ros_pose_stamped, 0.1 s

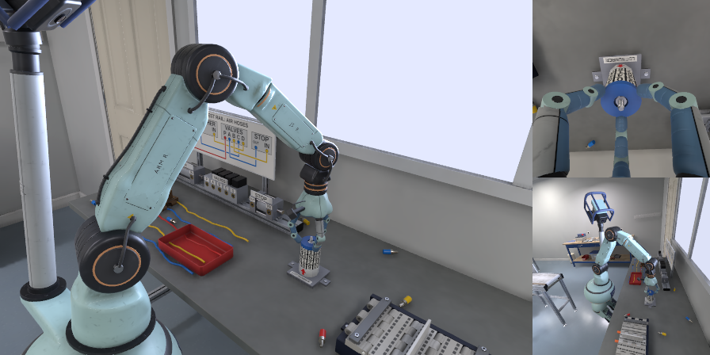R 436 -154 114, -1 0 -100, 59 81 -1, 49, tips 0 -32 146, 28 16 146, -29 17 146. Base. Camera -276 -576 655, 71 58 -40, 64 -77 2
pose: {position: {x: 0.4361, y: -0.1539, z: 0.1141}, orientation: {x: -0.308, y: -0.952, z: 0.002, w: 0.003}}
gripper: {position: 0.0488}
thumb: {thumb_x: 0.0000, thumb_y: -0.0322, thumb_z: 0.1460}
index: {index_x: 0.0277, index_y: 0.0156, index_z: 0.1460}
middle: {middle_x: -0.0286, middle_y: 0.0167, middle_z: 0.1459}
base: {forward: 0.0000, left: 0.0000, turn_left: 0.000}

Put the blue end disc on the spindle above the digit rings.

gripper: {position: 0.0514}
thumb: {thumb_x: 0.0000, thumb_y: -0.0344, thumb_z: 0.1461}
index: {index_x: 0.0294, index_y: 0.0171, index_z: 0.1461}
middle: {middle_x: -0.0307, middle_y: 0.0183, middle_z: 0.1459}
base: {forward: -0.0001, left: 0.0003, turn_left: 0.000}
